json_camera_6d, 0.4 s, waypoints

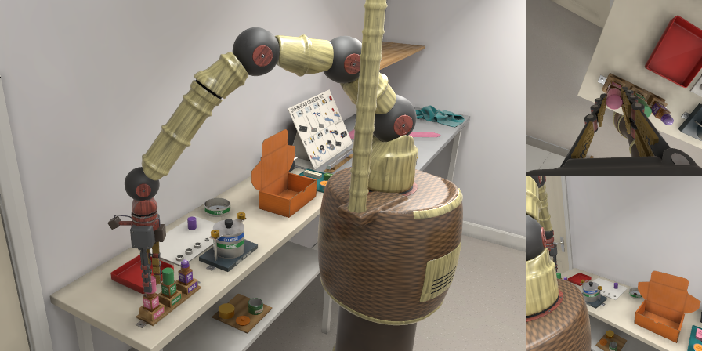R -297 275 1353, -2 92 39, 8 -39 92, 29. Base. Camera 913, 1 -92 -40
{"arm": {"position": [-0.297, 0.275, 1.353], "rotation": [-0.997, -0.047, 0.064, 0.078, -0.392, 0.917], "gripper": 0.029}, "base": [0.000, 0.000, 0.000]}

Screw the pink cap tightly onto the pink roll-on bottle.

{"arm": {"position": [-0.298, 0.274, 1.352], "rotation": [-0.997, -0.041, 0.068, 0.079, -0.398, 0.914], "gripper": 0.000}, "base": [0.000, 0.000, 0.000]}
